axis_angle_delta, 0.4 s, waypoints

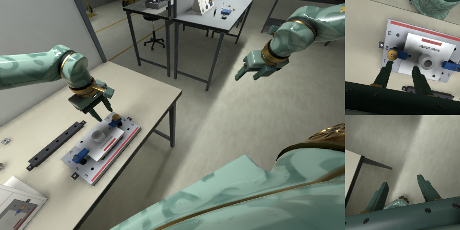R 375 -479 1071, 37 -14 -92, -39 -92 -1, 64. L 514 71 988, -1 -1 -100, -56 83 -1, 44. Base. Camera 124 -33 1390, 53 -26 -80, -44 -90 0

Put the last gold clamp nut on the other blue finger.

right position: 0.0 0.0 0.0
left position: -1.9 5.5 4.0; rotation: -0.10 0.09 0.99 29.4; gripper: 5.1
